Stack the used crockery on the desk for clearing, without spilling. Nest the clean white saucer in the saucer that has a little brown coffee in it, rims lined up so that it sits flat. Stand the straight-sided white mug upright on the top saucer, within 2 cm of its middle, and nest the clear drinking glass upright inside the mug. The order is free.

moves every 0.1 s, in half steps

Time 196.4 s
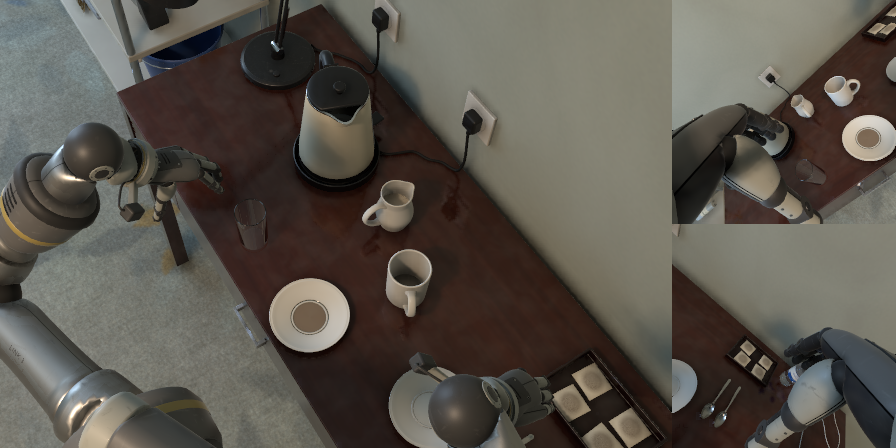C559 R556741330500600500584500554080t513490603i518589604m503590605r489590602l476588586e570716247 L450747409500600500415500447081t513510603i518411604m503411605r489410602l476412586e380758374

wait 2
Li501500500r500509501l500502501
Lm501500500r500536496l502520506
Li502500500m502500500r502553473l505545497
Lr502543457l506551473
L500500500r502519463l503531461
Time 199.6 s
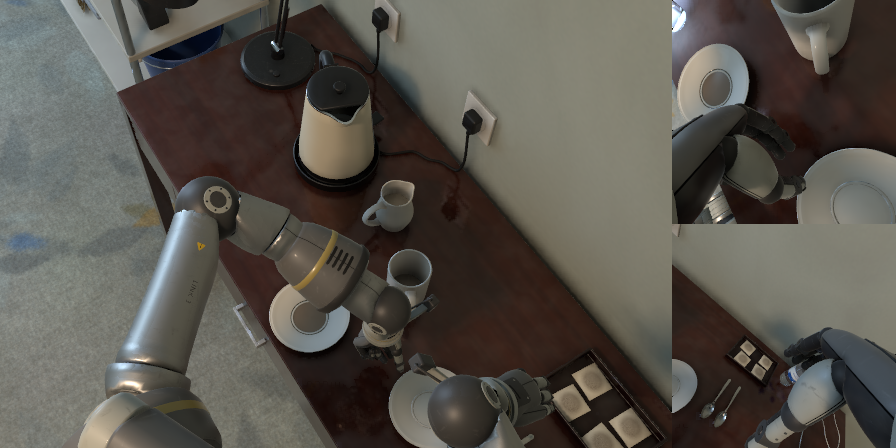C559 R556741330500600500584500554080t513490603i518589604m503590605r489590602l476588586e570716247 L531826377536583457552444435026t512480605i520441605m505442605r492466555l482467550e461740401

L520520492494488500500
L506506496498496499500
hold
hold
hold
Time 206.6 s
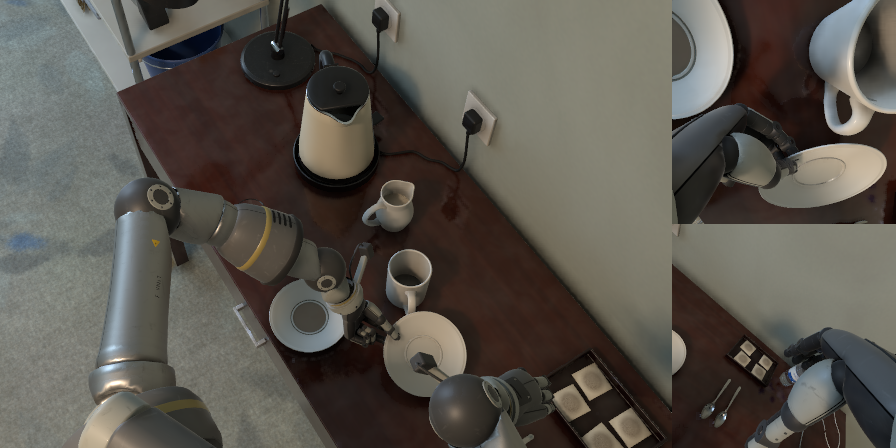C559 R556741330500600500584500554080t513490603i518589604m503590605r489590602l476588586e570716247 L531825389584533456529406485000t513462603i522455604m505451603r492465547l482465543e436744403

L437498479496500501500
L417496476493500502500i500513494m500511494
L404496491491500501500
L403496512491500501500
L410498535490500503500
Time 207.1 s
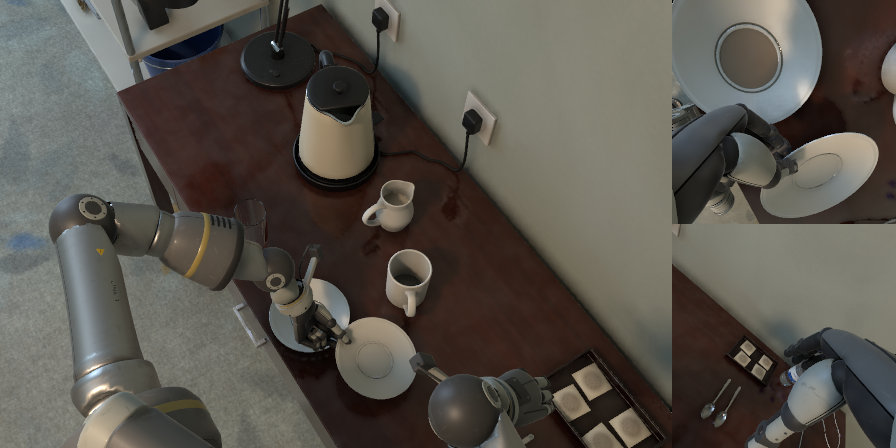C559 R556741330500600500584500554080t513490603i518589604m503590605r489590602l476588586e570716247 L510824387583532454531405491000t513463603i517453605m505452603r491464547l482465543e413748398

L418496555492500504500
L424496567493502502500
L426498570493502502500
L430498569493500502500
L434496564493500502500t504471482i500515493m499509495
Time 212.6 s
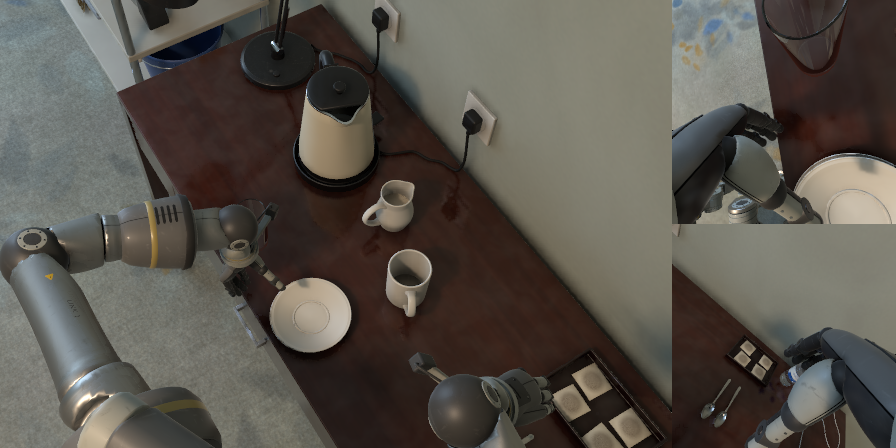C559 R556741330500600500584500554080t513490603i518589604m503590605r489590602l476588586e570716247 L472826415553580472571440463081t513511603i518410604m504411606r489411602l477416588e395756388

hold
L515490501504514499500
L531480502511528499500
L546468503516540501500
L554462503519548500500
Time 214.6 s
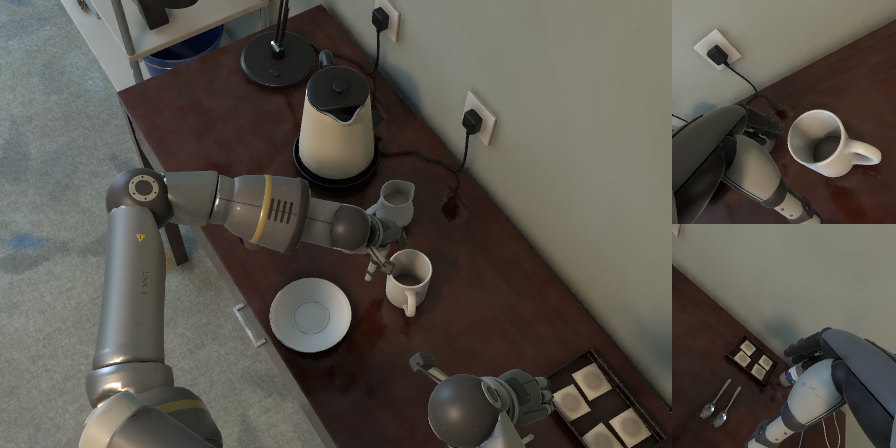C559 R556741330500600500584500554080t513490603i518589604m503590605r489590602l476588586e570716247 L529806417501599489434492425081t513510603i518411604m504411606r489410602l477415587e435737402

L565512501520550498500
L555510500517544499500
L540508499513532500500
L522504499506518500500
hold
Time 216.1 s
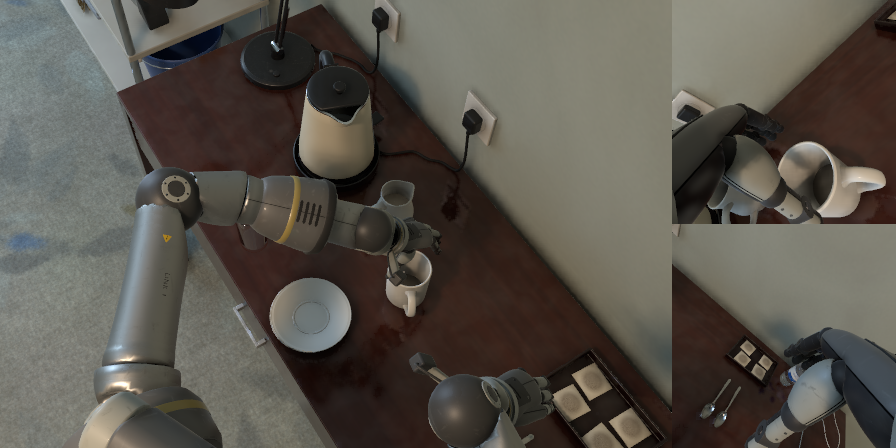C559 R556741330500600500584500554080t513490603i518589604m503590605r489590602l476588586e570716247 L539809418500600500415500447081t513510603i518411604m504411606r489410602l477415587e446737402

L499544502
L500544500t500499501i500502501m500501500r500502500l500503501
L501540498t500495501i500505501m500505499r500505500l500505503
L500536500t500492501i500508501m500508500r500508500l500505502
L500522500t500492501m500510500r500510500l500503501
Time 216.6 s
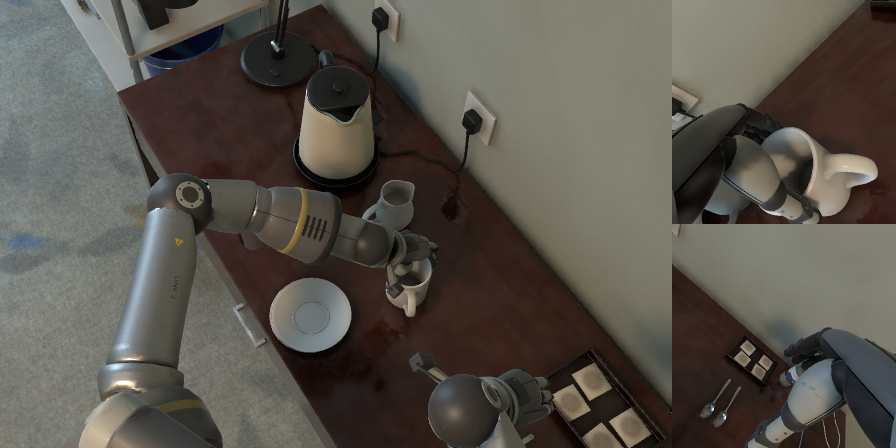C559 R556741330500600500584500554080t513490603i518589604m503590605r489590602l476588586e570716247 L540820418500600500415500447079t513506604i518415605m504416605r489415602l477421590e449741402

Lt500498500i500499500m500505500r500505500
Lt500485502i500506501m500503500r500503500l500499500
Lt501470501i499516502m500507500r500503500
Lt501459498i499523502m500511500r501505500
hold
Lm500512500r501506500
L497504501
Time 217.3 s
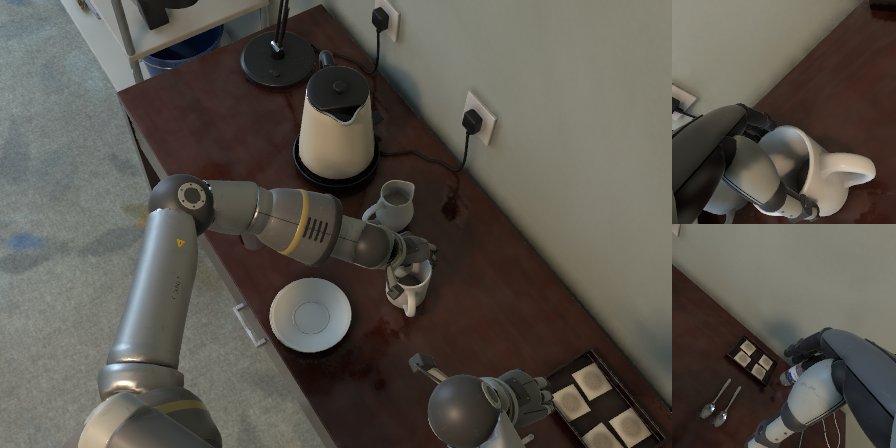C559 R556741330500600500584500554080t513490603i518589604m503590605r489590602l476588586e570716247 L540821418500600500415500447073t513503604i518418605m504417605r489421602l477421590e449741402

L497494501e500490500
L497480501e501480498
L500460500
L502444501
L501452498
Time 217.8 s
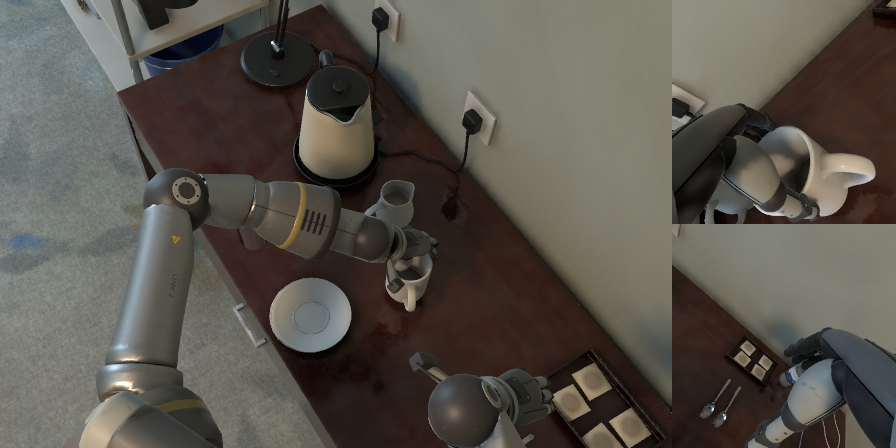C559 R556741330500600500584500554080t513490603i518589604m503590605r489590602l476588586e570716247 L539814418500600500415500447073t514502604i518418605m504417605r489421602l477421590e448736402

L503466499
L500484500
hold
hold
L500498500
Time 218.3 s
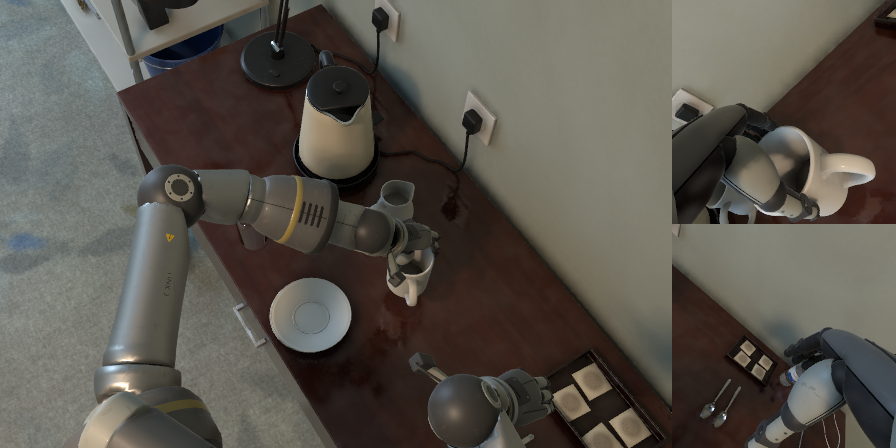C559 R556741330500600500584500554080t513490603i518589604m503590605r489590602l476588586e570716247 L539809418500600500415500447073t514502604i518418605m504417605r489421602l477421590e447735402

L498498499
L485498495
L468498489
L445500481t499462497
L426500475
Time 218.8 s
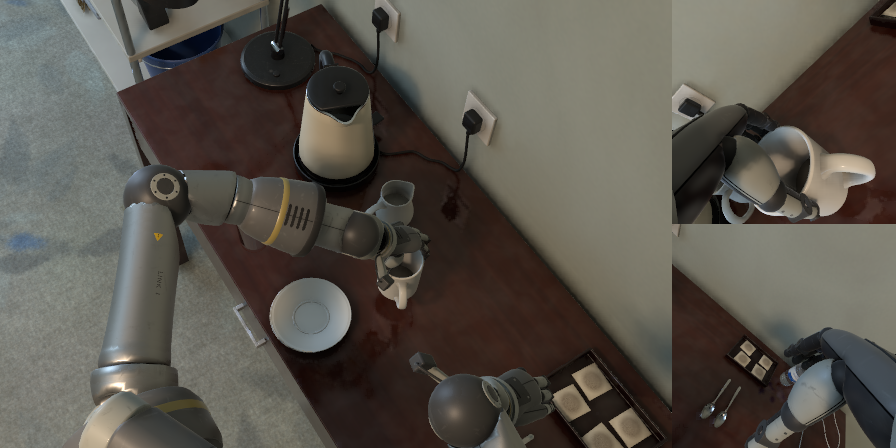C559 R556741330500600500584500554080t513490603i518589604m503590605r489590602l476588586e570716247 L535809416500600500415500447073t514502604i518418605m504417605r489421602l477421590e440735402

L413502470
L409500469
L407502469
L410500467497500501500
L414500469
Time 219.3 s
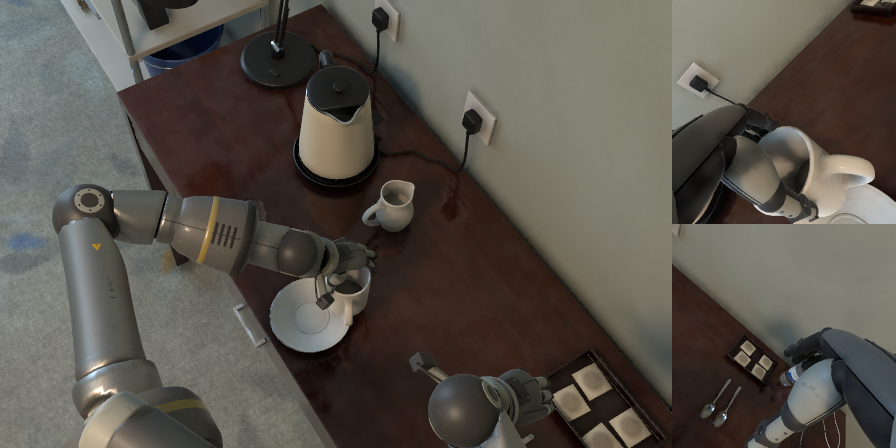C559 R556741330500600500584500554080t513490603i518589604m503590605r489590602l476588586e570716247 L509810408500600499415500447073t512502604i518418605m504417605r489420602l477421590e413744398

L420500473
L437502479
L458500486
L479500493
hold
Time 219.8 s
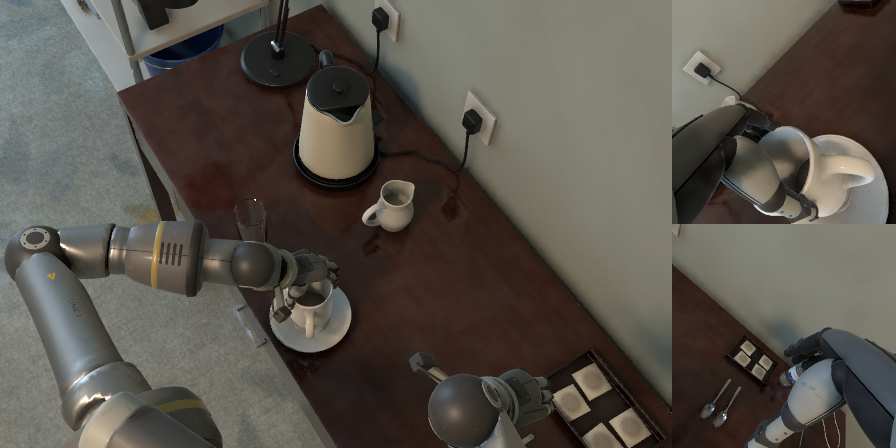C559 R556741330500600500584500554080t513490603i518589604m503590605r489590602l476588586e570716247 L495810403500600499415499447073t512502604i518418605m504417605r489420602l477421590e396756389

hold
hold
hold
L501508503499500502500
L503518505
L503520505
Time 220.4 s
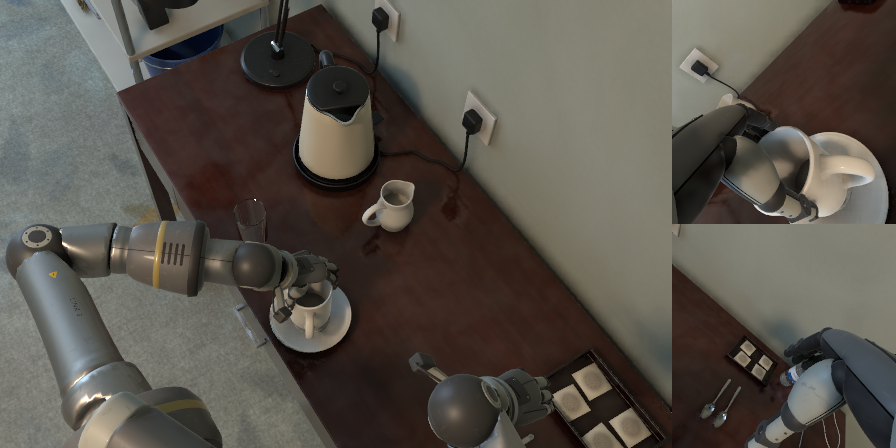C559 R556741330500600500584500554080t513490603i518589604m503590605r489590602l476588586e570716247 L495812403499600499415498447073t512502604i518418605m504417605r489420602l477421590e397755390

L501518503t501471500i500515502m500509500r500505501
L500512500t500490501i500505501m500503500r500502500
L500510500t500501500i499500500m500499500r500499500
L500504500i499500500l500499500
Li500499500m500499500r500499500l500499499
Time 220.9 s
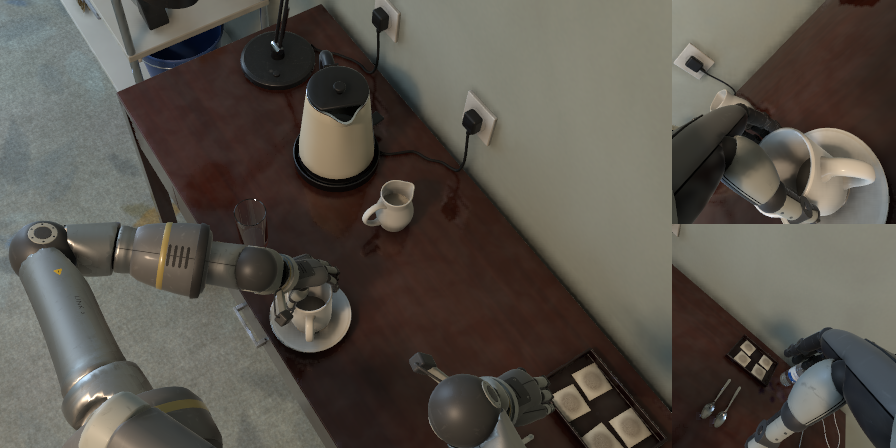C559 R556741330500600500584500554080t513490603i518589604m503590605r489590602l476588586e570716247 L495816404499600499415498447076t513505604i517416605m503416605r489419602l477421590e398755390

Lt500500501m500499500r500499500l500498499
Lt500502500i500497500m500497500r500497500l500496498
Lt500506498i500495499m500495500r501494500l499492496
Lt500506498i500496499r501492500l499492496
Lt500504499i500498499m500498500l499493496
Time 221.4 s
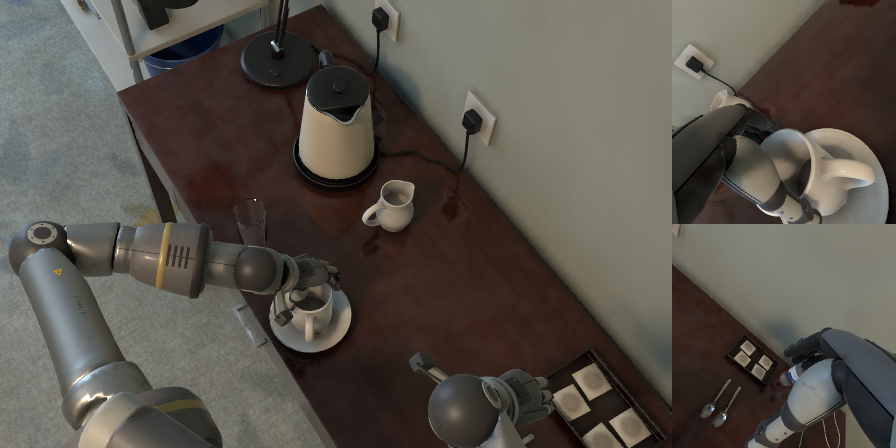C559 R556741330500600500584500554080t513490603i518589604m503590605r489590602l476588586e570716247 L495816403499600499415498447081t513510603i518411604m503411605r489412602l477417588e398755390

Lt500501500
hold
L500494500i500499500
L500478500
L497458501e489498496
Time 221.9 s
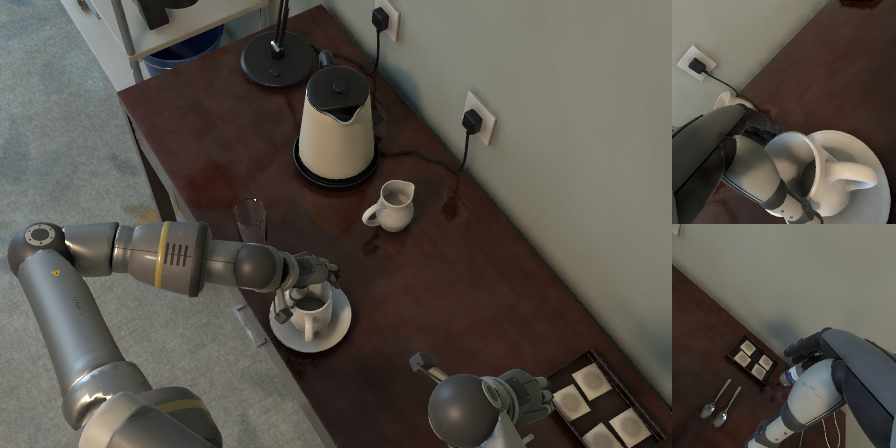C559 R556741330500600500584500554080t513490603i518589604m503590605r489590602l476588586e570716247 L495814403499600499415498447081t513511603i518411604m503410605r490409602l477415587e398755390

L494440506e486502491
L483440524i500501500
L465462554
L446488577
L438502589501500498500
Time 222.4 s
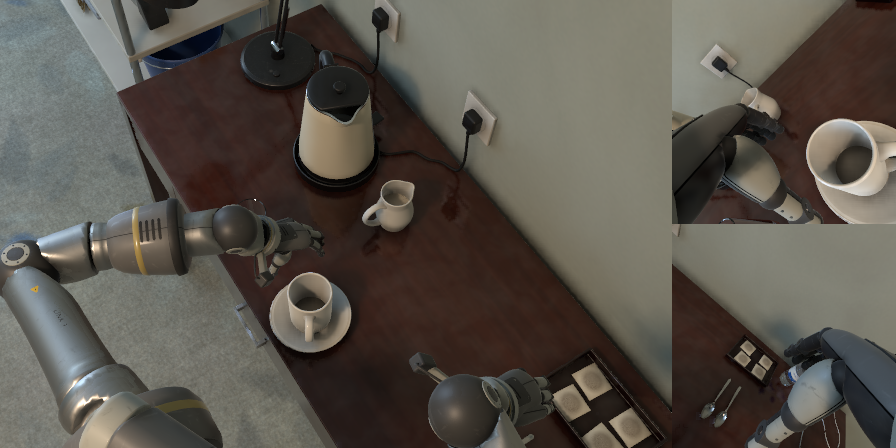C559 R556741330500600500584500554080t513490603i518589604m503590605r489590602l476588586e570716247 L486803416499600499415498447081t513511603i518411604m503410605r490409602l477415587e391759385

L438504591t500496501i500503501m500503500r500503500l499500500
L437506593m500505500r500505500
L438506591i500503501m500504500
L441506586502500501500e497502497
L448504573l500498499e498496499
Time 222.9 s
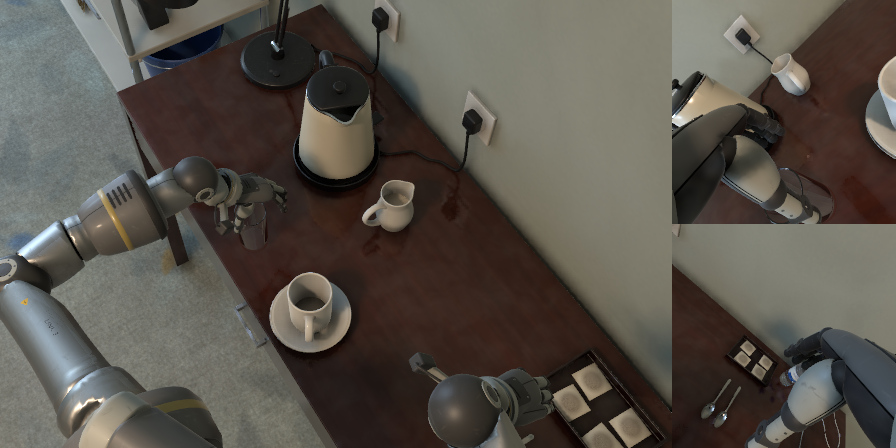C559 R556741330500600500584500554080t513490603i518589604m503590605r489590602l476588586e570716247 L471805437500600499415499447080t513507604i518415605m503415605r490414602l476417588e387764381

L463502553e501494503
L478502535
L490502516
hold
hold
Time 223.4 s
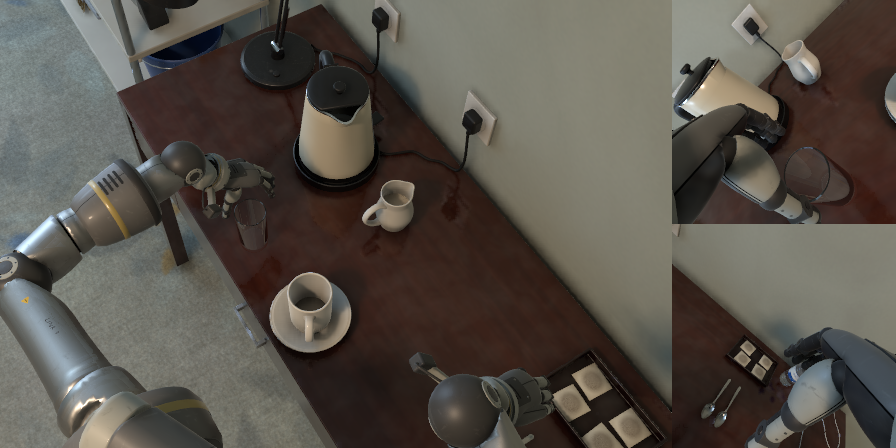C559 R556741330500600500584500554080t513490603i518589604m503590605r489590602l476588586e570716247 L465805446500600500415499447079t513507604i518415605m503415605r490414602l477415588e388763382

hold
hold
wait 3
L502512501
L503526499
L502534501
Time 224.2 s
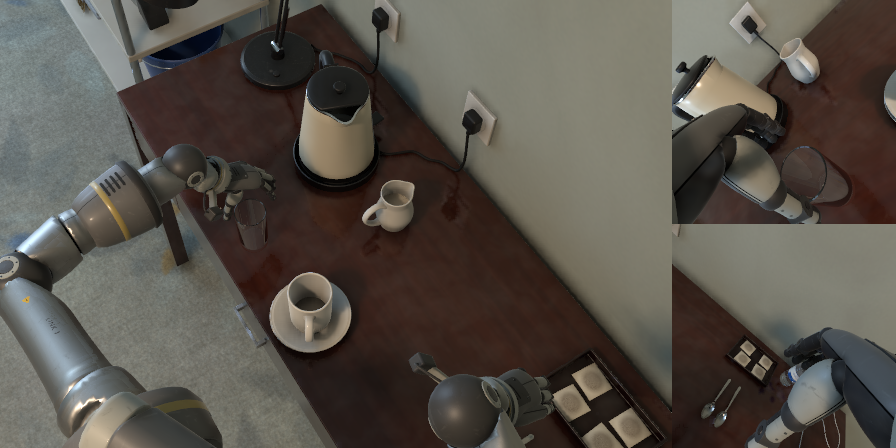C559 R556741330500600500584500554080t513490603i518589604m503590605r489590602l476588586e570716247 L466808445499600500415499447079t513507604i518415605m503415605r490414602l477415588e388763382

L500536500t500497500i500502500m500502500r500502500l500501501
L500534500t500493500i500506500m500506500r500505500l500504502
L498528499t500491500i500509500m500509500r500508500l500507503
L500514500t500490500i500510500m500510500r500510500l500509503
L500504500t500494500i500505500r500511500l500509502
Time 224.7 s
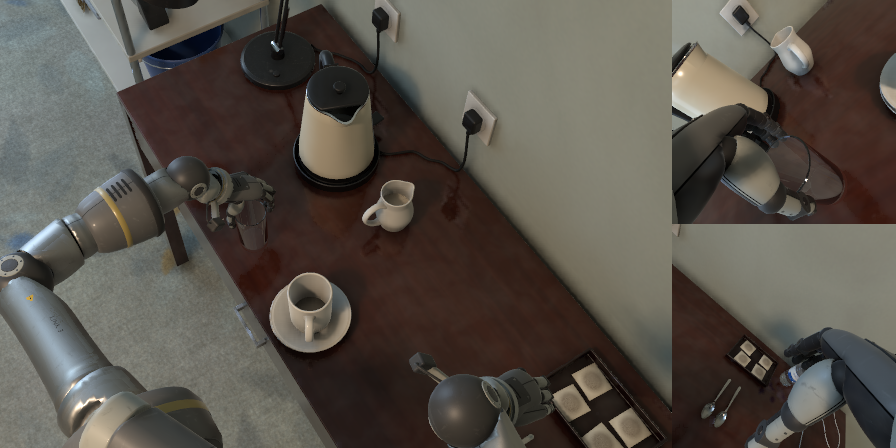C559 R556741330500600500584500554080t513490603i518589604m503590605r489590602l476588586e570716247 L465815445499600500415499447064t513499604i518423605m504422605r490421602l477421590e388763382

Lt500494500i500505500m500505500r500505500
Lt500493500i500503500m500501500r500505500l500504500
Lt501479498i500510500m500505500
Lt502466494i500517499m500509499
Lt502463491i499520498m500511498r500505500
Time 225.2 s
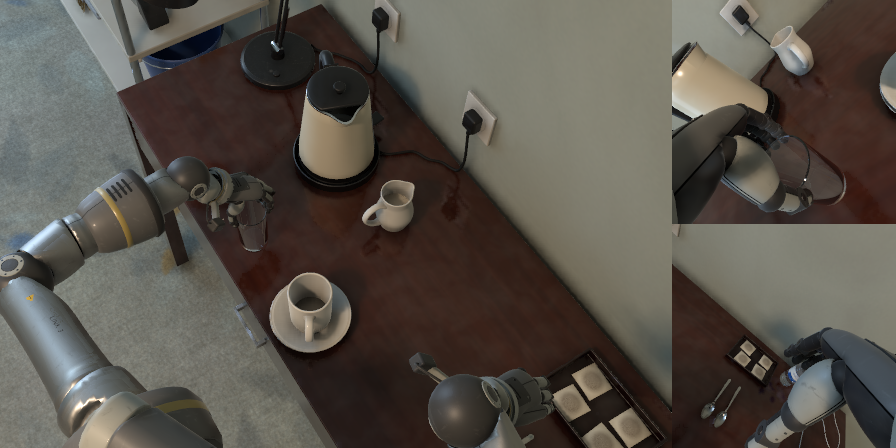C559 R556741330500600500584500554080t513490603i518589604m503590605r489590602l476588586e570716247 L465815445499600500415499447053t513492604i518427605m503425605r490430602l477430591e388763382

Lt502464490i499522497m500513498
Ll500501500
L500498500t501467492i499520498
L500486500t500473495i499516499m501510499
L500468500t499479497i500513499m501508499r501503500
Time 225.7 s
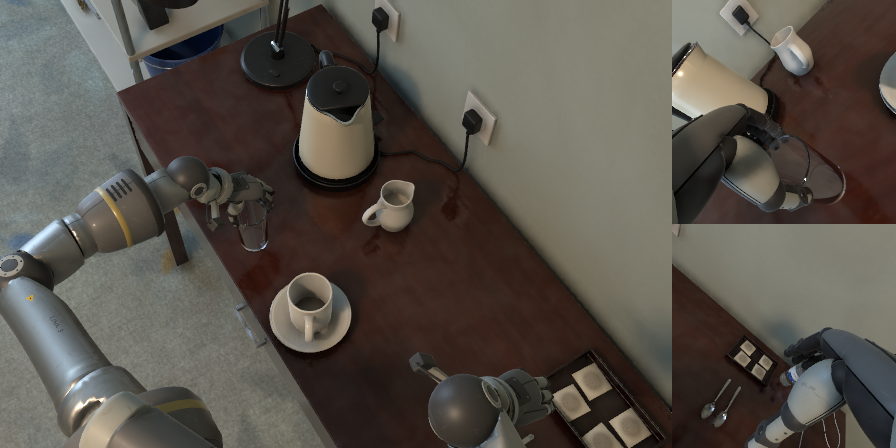C559 R556741330500600500584500554080t513490603i518589604m503590605r489590602l476588586e570716247 L465815445499600500415499447053t514491605i518427605m503426605r489431602l477431591e388763382

L500448500t499485499i500509500m501506500
L500436500t498489499i500507500m501505500r500502500
L502442501t498490499
L500460500t499482498i499509500m500506499
L500478500t501471495i499516499m500510499r501504499
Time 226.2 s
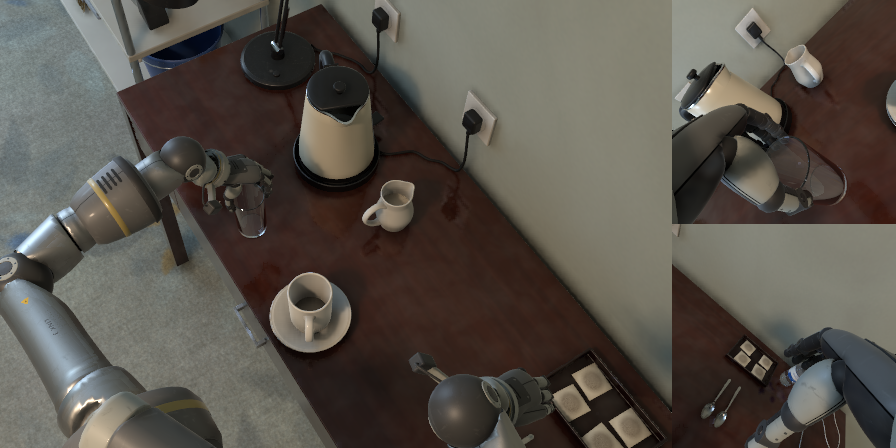C559 R556741330500600500584500554080t513490603i518589604m503590605r489590602l476588586e570716247 L466801445500600500415499447054t512493605i518427605m504426605r489431602l477431591e388763382

Lt503462490i499520497m500512498r501505499
hold
hold
L508490488t501468493i499517498m501511498
L520480473t500474495i499514499m501508499r501504500e496494499
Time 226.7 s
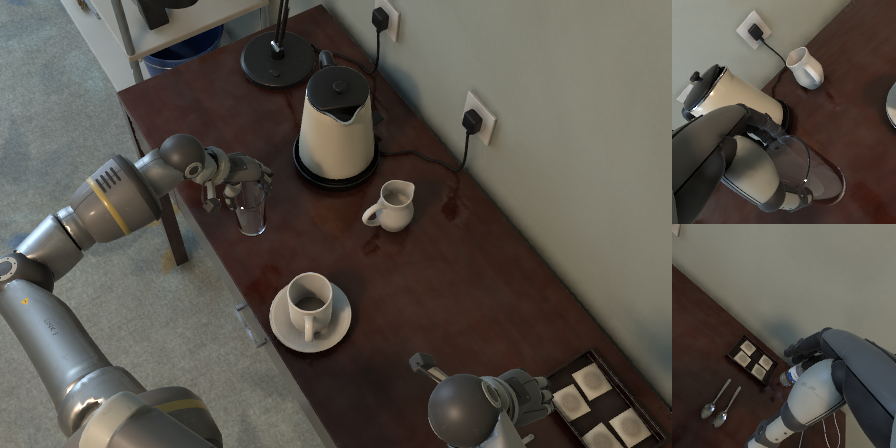C559 R556741330500600500584500554080t513490603i518589604m503590605r489590602l476588586e570716247 L466800445499600500415499447052t514492605i518428605m503426605r489431602l477431591e388763382

L533464452t499481497i499510499m501506499r500503500e496492499
L543454436t499486499i499508500m501505500r500502500e499492502
L553448425t498489499i499506500m500504500
L557454418t498490499r501501500
L561462415t500484498i499508499m500506499r501502500
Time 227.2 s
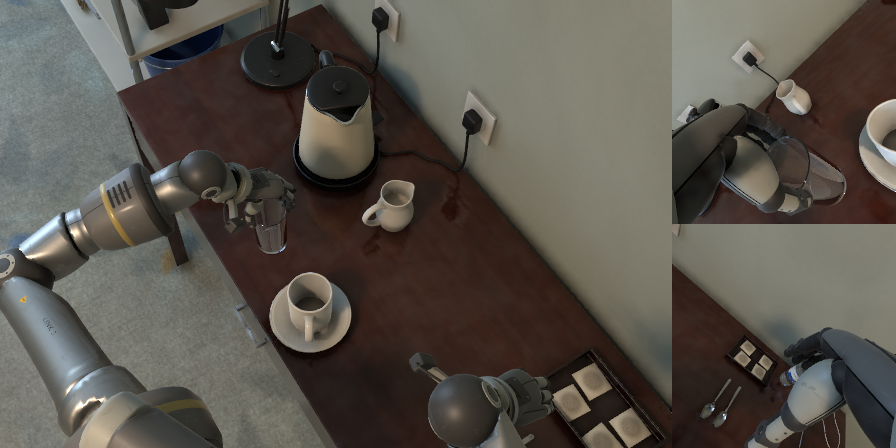C559 R556741330500600500584500554080t513490603i518589604m503590605r489590602l476588586e570716247 L477790430499600500415500447054t512493604i518427605m503426606r489431602l477431591e389761383

L559474412499500497500t501474496i499514499m501509499r501503499
L559486412t502463491i499519498m501512498r501505499
L555494419t502464492
L542498438t502466492l500501500
L529500459t502469493i499517498m500511498
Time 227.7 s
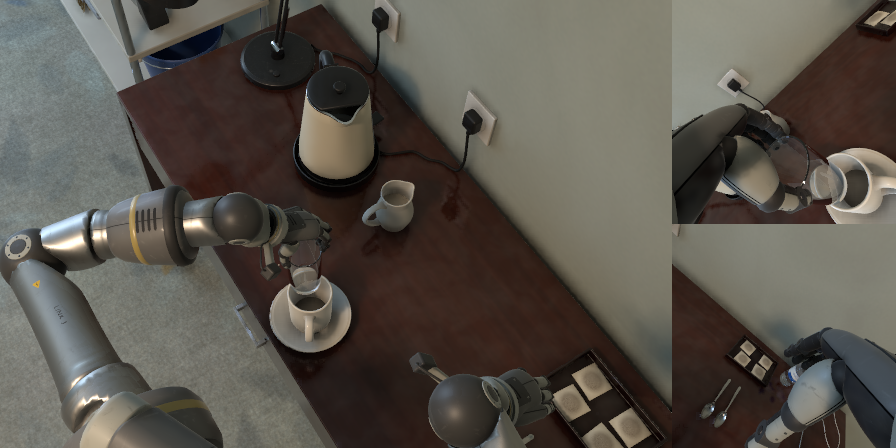C559 R556741330500600500584500554080t513490603i518589604m503590605r489590602l476588586e570716247 L493785407500600500415500447053t513492605i518428605m503426605r490431602l477431591e395756388

L513500479t501474495i499514499m500509499r500504500
Lt500479497i499511499m500507499r500503500
L500498500t499483498i499509500m501506499
Lt499485499i500508500m501505500r501502500
Lt499487499i500507500
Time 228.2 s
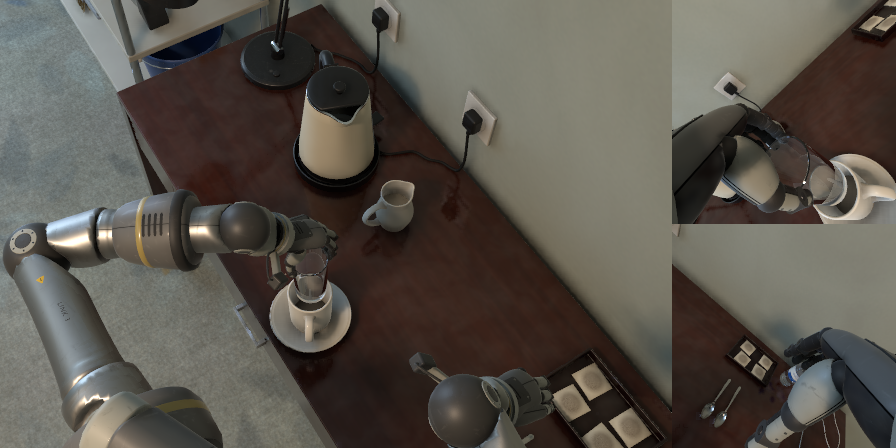C559 R556741330500600500584500554080t513490603i518589604m503590605r489590602l476588586e570716247 L495785404501600499415500447054t513493605i517427605m503426605r489431602l476432591e396754389

Lt499484498i499509499m501506499
Lt500475496i499513499m500509499r501503500
L497498501t502465492i499519498m500512498r501504499
Li499518498m500511498
Lt502467492
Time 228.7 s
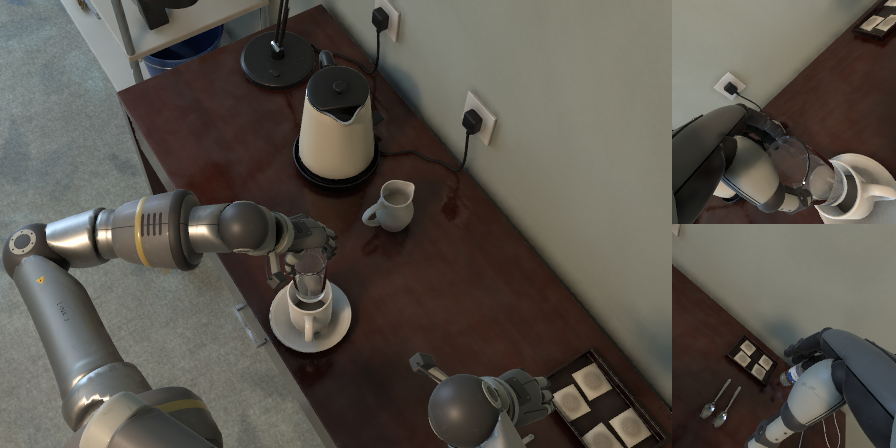C559 R556741330500600500584500554080t513490603i518589604m503590605r489590602l476588586e570716247 L494785404501600499415500447053t513492604i518428605m503427605r490431602l476432591e396754389

Lt501470494i499516499m501510499
Lt501474496i499514499m501509499
L500506500t500481498i499510500m501506500r500503500
L500518500498500499500t499484498i499508499m500505499r500502500
L500534500497500497500t499486499i499507500
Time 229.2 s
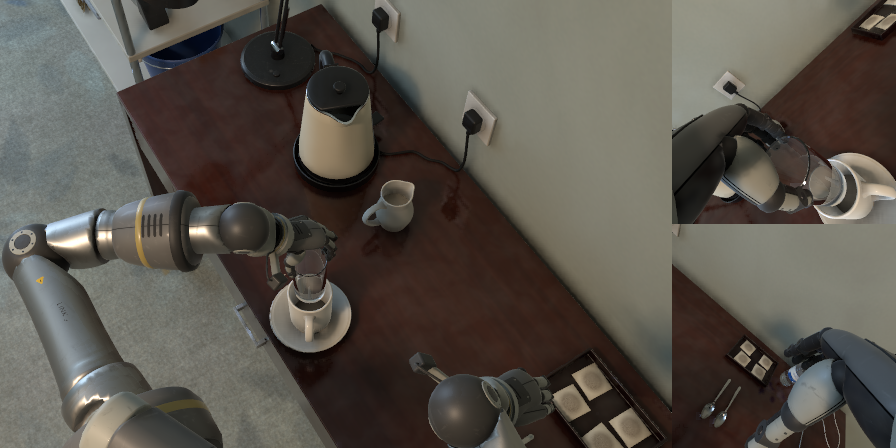C559 R556741330500600500584500554080t513490603i518589604m503590605r489590602l476588586e570716247 L494786404501600499415500447054t513493605i518428605m503426605r489431602l476432591e396755389

L500546500t500484499i499509500m500506499
L500554500t500478497i499512499m501508499r501503500e495500496
L500556500t501468493i499517498m501510498r501504500
L500556500t502463490i499520497m501512498r501505500
L500556500
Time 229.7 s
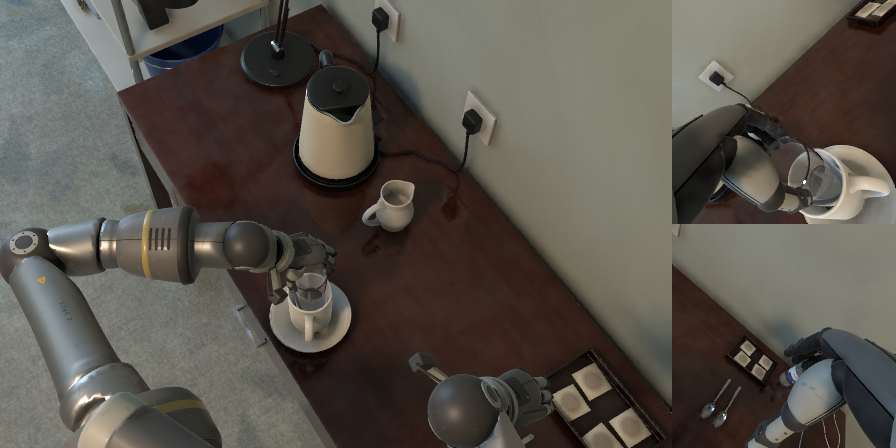C559 R556741330500600500584500554080t513490603i518589604m503590605r489590602l476588586e570716247 L494801404502600498415500447052t513492605i517428605m503427605r490431602l476432591e395756388

L500548500t501467492i499518498
L498536499t501472494i499515499m501510499r501504499
L498524499t500485499i500508500m500505500r500502500
L500518500t500499500i500501500m500501500r500499500
L502510501t500501500i500499500m500499500l500499500
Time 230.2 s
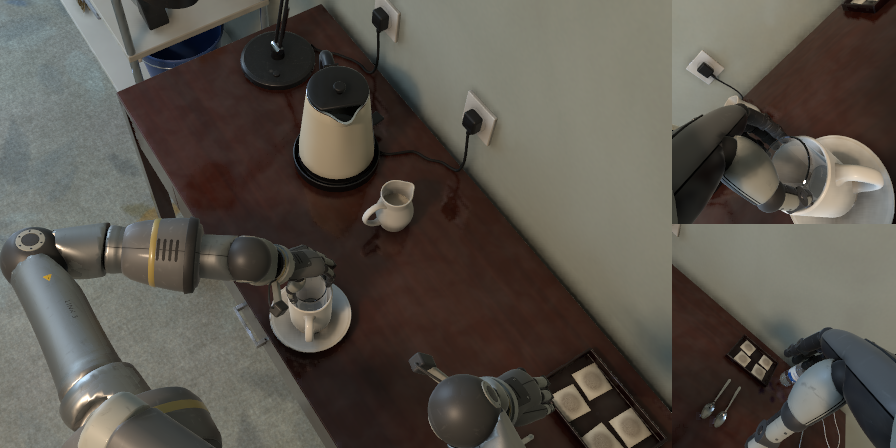C559 R556741330500600500584500554080t513490603i518589604m503590605r489590602l476588586e570716247 L494810404502600498415501447054t513494605i518427605m503426605r489431602l476432591e395756388

Lr500499500
Li500499500m500499500r500499500l500498500
Lt499500500m500499500r500498500l500498500
Lt500504500i499495500m500495500r500495500l500495500
Lt499510500i499491500m500492500r500490500l500491499
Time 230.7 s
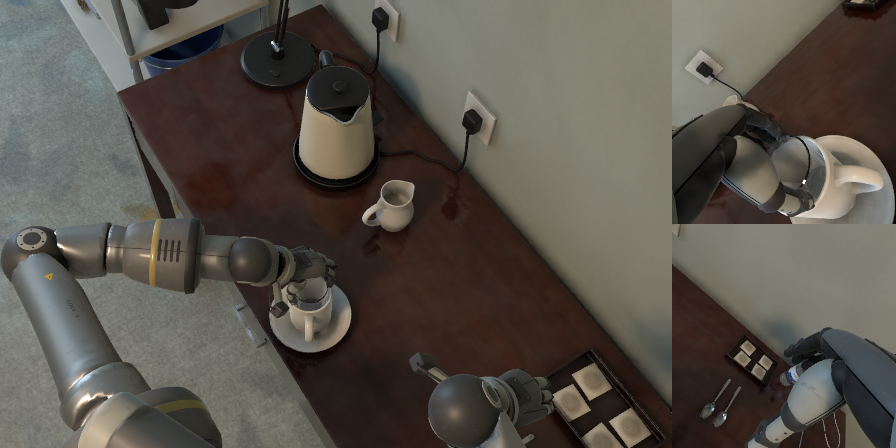C559 R556741330500600500584500554080t513490603i518589604m503590605r489590602l476588586e570716247 L495810404502600498415501447058t513495604i518425605m503424605r489429602l476429591e395755389

Lt500511500i500489500m500490500r500489500l501490497
Lt500510499m500490500r500490500l501491496
L500496500t500507499i501494499r500490500l500493496
L500486500i500497499l499492496
L500470500l499495497
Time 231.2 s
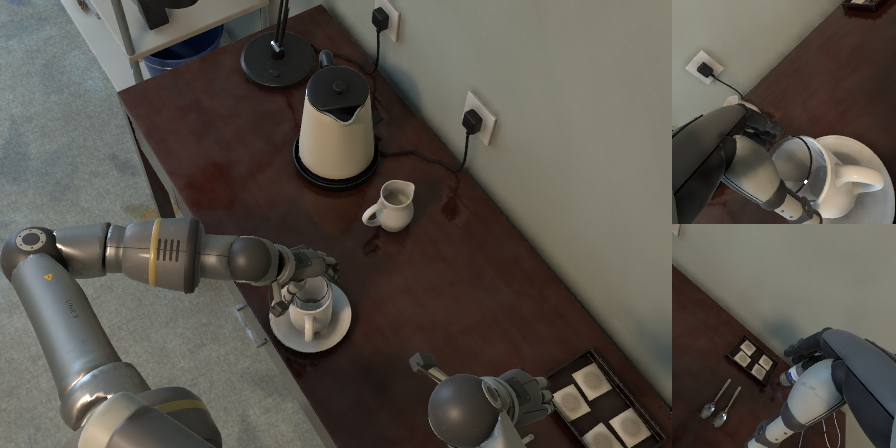C559 R556741330500600500584500554080t513490603i518589604m503590605r489590602l476588586e570716247 L494810404502600498415500447081t513509604i518412604m503411605r489412603l477417588e395756388

L495450503l499496498
L486438510l500498499
L464442524
L443452538e463528466
L430458546e460530461
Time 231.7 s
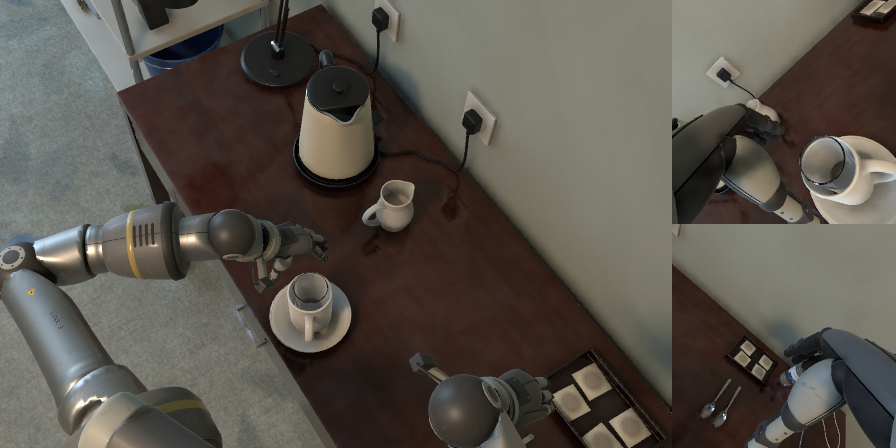C559 R556741330500600500584500554080t513490603i518589604m503590605r489590602l476588586e570716247 L489797408502600498415501447081t513510603i517412605m503410605r489410602l476412586e389760383

L429460548e465526465
L433462547e474520472
L442468541
L456476529
L471484518
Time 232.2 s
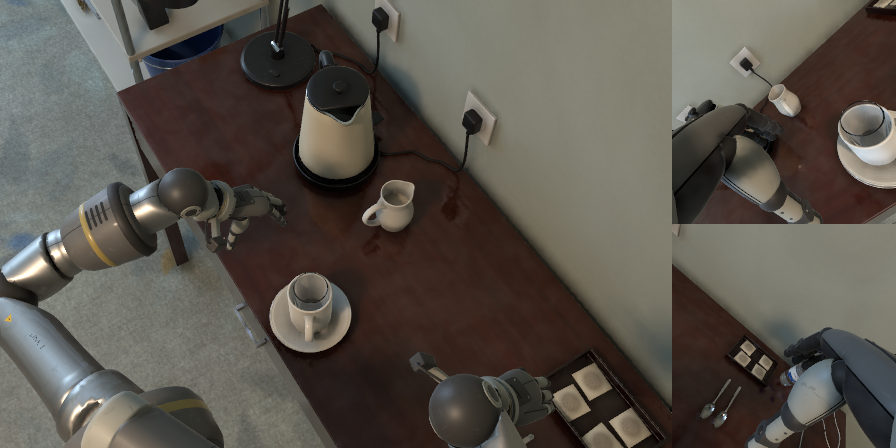C559 R556741330500600500584500554080t513490603i518589604m503590605r489590602l476588586e570716247 L472787419502600498415501447081t513510603i517412605m503410605r489410602l476412586e383766376

L487492508
hold
hold
hold
hold
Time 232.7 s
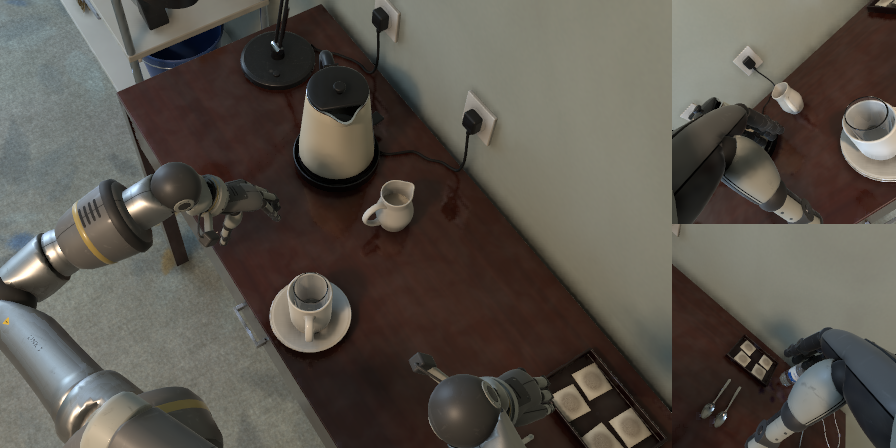C559 R556741330500600500584500554080t513490603i518589604m503590605r489590602l476588586e570716247 L469785421502600498415501447081t513510603i517412605m503410605r489410602l476412586e382766375

hold
L502502501
hold
hold
hold
hold
